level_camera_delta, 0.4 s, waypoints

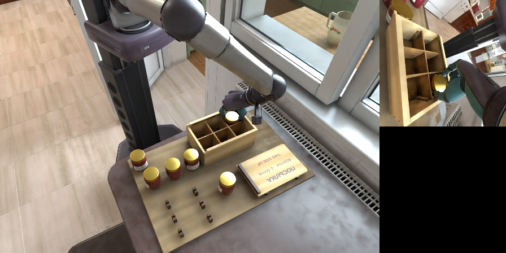R 136 717 658, 8 96 27, -96 0 29, 29, tips 15 16 124, 16 76 125, 6 45 63, -10 43 56, -22 41 51. Base. Camera 817, -3 76 65, 100 4 0

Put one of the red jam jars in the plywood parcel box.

R500506500500500500485t501515497i501485497m500500500r500500500l500500500
